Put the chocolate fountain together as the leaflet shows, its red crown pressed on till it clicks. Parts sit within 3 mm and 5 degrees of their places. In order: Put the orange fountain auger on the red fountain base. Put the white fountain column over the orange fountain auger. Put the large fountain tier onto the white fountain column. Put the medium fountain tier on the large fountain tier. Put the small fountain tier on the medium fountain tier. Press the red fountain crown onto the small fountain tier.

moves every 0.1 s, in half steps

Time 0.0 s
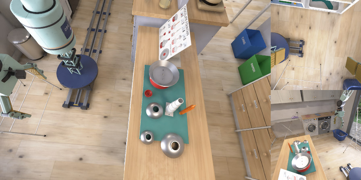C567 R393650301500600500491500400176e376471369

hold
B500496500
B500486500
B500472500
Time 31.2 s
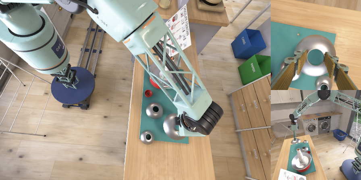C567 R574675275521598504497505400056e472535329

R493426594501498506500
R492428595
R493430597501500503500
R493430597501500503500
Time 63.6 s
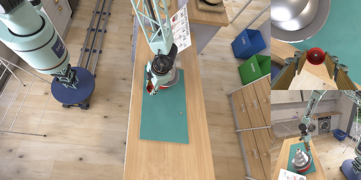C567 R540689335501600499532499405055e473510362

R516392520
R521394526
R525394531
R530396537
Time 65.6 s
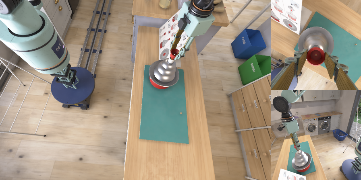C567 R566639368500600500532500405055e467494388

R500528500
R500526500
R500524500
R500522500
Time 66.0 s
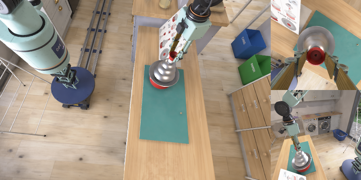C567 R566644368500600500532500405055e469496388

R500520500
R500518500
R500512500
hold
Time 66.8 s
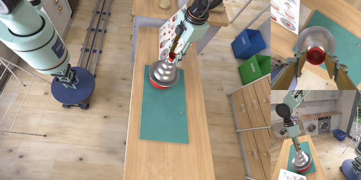C567 R566646368500600500532500405055e470497388

hold
R503502499500500500528
hold
hold
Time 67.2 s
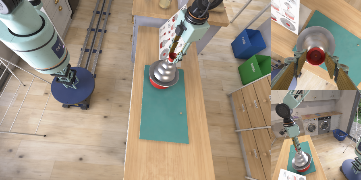C567 R566647368500600500532500405062e470497388

R500500500
hold
hold
hold
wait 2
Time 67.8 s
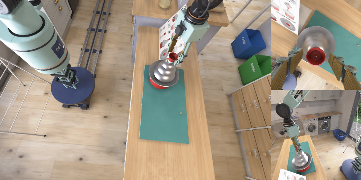C567 R566646368500600500532500405084e470497388

R500496500
R500478500
R500446500
R500418500
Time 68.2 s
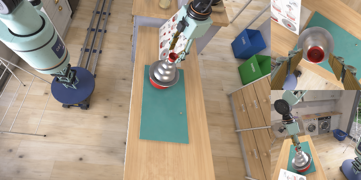C567 R566639368501600500532500405084e468495388

R497408501
R498416499
R500440500
R502464501
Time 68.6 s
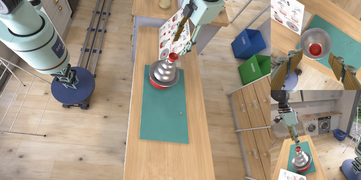C567 R566624368501600500532499405084e462488389

R500488500
hold
hold
hold
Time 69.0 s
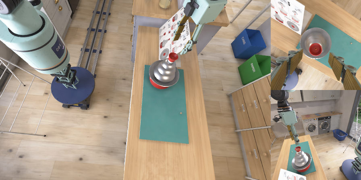C567 R566623368500600500532500405084e461488389

hold
hold
hold
hold
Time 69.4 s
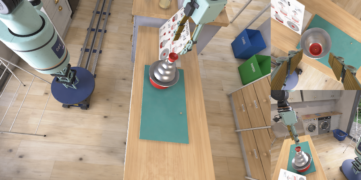C567 R566623368500600500532500405084e461488389

hold
hold
hold
hold
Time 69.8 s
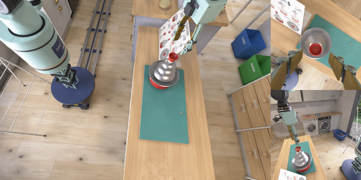C567 R566623368500600500532500405084e461488389

done
